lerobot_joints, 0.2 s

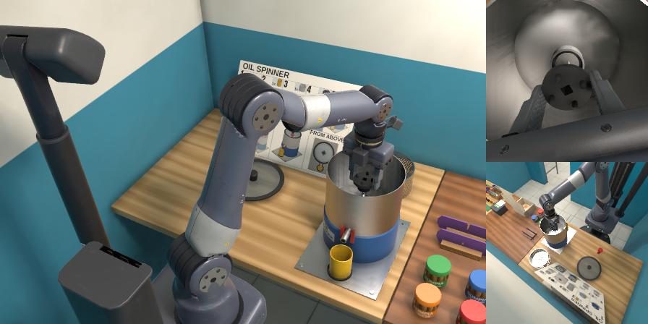R joints 27 30 77 0 73 -16, 478 -213 209, -1 0 -100, -19 -98 0, 54. Torso joints 474. Base. Camera -459 -487 1065, 64 43 -63, 51 -86 -7
{"j1.pos": 26.9, "j2.pos": 30.1, "j3.pos": 76.7, "j4.pos": -0.2, "j5.pos": 73.4, "j6.pos": -15.8, "grip.pos": 49, "t1.pos": 473.6, "forward.pos": 0.0, "left.pos": 0.0, "turn_left.pos": 0.0}

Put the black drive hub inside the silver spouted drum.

{"j1.pos": 26.8, "j2.pos": 30.7, "j3.pos": 76.9, "j4.pos": -0.3, "j5.pos": 73.1, "j6.pos": -15.5, "grip.pos": 40, "t1.pos": 473.6, "forward.pos": -0.2, "left.pos": 0.1, "turn_left.pos": 0.0}
